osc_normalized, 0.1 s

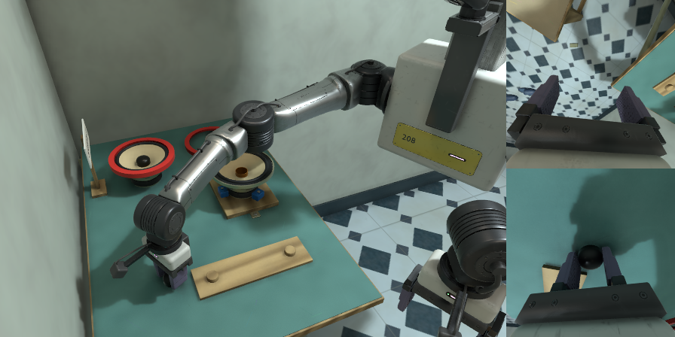R 721 -273 20, 0 0 -100, 5 -100 0, 38. L 554 197 182, 0 0 -100, 0 -100 0, 94. Camera 966 202 688, -58 -55 -60, -69 72 0

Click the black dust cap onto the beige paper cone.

[-0.014, -0.004, 0.056, 0.000, 0.000, 0.000, 0.28, 0.000, 0.000, 0.000, 0.000, 0.000, 0.000, -1.00]
